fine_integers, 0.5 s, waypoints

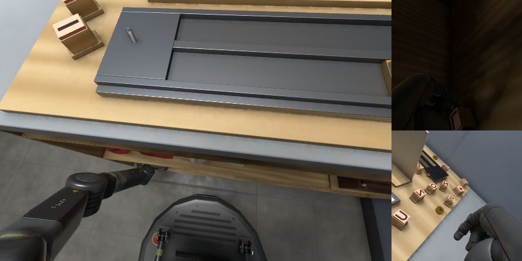R 407 -384 975, 19 5 -98, 96 20 20, 25, tips 15 19 125, 15 74 125, 6 43 74, -10 40 66, -22 39 60. L 428 379 93, -1 38 -92, -96 -27 -10, 13, tips 15 -27 124, 15 -68 125, 6 -43 70, -10 -40 62, -21 -40 56. Base. Head 7 42. Camera 305 9 1007, 32 9 -94, 11 -99 -6
40706,-38372,97508,18956,23423,2484,2497,1480,1882,12456,1516,7430,12531,645,4329,7370,-1008,4008,6586,-2161,3923,5970,42760,37912,9272,-22595,16746,3394,1333,1500,-2720,12388,1538,-6766,12500,632,-4341,7045,-969,-4034,6209,-2091,-4006,5573,0,0,0,1203,7386

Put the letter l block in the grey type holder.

40712,-38316,97529,18943,23448,2462,2512,1501,1922,12457,1511,7361,12547,644,4330,7381,-1017,4082,6508,-2142,3898,5921,42035,37756,10074,-22615,16773,3444,0,1549,-3661,12153,1639,-5840,12265,637,-4345,6500,-964,-4077,5775,-2120,-4107,5215,2,-3,1,1200,7386
